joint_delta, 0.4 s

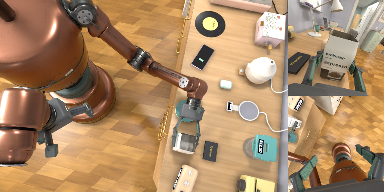R joints 137 45 -94 76 -49 97 -122, 510 6 367, 0 0 -100, 0 -100 0, 138. L joints 34 25 24 93 73 -76 135, 767 337 71, 68 -68 -26, -71 -71 0, 78. Torso joints 285. Camera 704 159 1022, -23 15 -96, 53 85 0

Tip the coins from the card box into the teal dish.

R500501500501500500500500 L497501502521490504512496
